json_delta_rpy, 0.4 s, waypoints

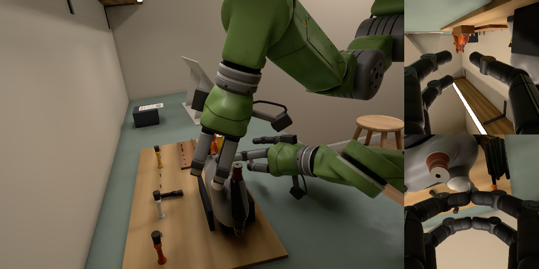R 640 -69 147, 31 -17 -94, 48 88 0, 0, tips 18 -8 129, 18 7 130, -18 6 130, -18 -7 130. L 489 -213 80, 32 -92 -21, 95 31 6, 21, tips 18 4 145, 18 -33 147, -18 -33 146, -18 109 122. Base. Camera 733 260 359, -24 -89 -38, -94 31 -12

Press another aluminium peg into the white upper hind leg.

{"right": {"position": {"x": 1.9, "y": -0.7, "z": 6.7}, "rotation": {"roll": -0.2, "pitch": -0.2, "yaw": 0.0}, "grip": 0.11, "thumb": {"thumb_x": 0.1, "thumb_y": -7.3, "thumb_z": 0.9}, "index": {"index_x": 0.0, "index_y": 7.5, "index_z": 0.9}, "middle": {"middle_x": 0.0, "middle_y": 8.7, "middle_z": -0.1}, "ring": {"ring_x": 0.0, "ring_y": -8.5, "ring_z": -0.1}}, "left": {"position": {"x": -2.3, "y": 0.7, "z": -14.4}, "rotation": {"roll": -1.1, "pitch": 4.7, "yaw": 0.1}, "thumb": {"thumb_x": 0.0, "thumb_y": 0.5, "thumb_z": 0.2}, "index": {"index_x": 0.0, "index_y": -0.1, "index_z": -0.1}, "middle": {"middle_x": 0.0, "middle_y": -0.3, "middle_z": 0.2}, "ring": {"ring_x": 0.0, "ring_y": -1.9, "ring_z": 1.8}}, "base": {"forward": 0.2, "left": -0.1, "turn_left": 0.0}}
